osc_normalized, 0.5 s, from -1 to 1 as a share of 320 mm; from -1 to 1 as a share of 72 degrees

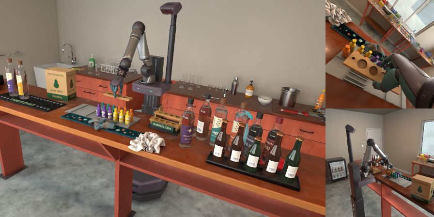R 487 -21 155, 0 -1 -100, 100 -3 0, 29, tips 15 17 124, 15 76 125, 6 45 63, -10 42 56, -22 42 51. Base. Camera 1826 819 674, -88 -32 -35, -37 92 9

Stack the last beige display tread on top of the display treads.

[-0.058, 0.446, 0.018, 0.000, -0.001, -0.019, 0.72, 0.000, 0.000, 0.000, 0.000, 0.000, 0.000, 0.000, 0.000, 0.000, 0.000, 0.000, 0.000, 0.000, 0.000, 0.000, 0.000, 0.000, 0.000]
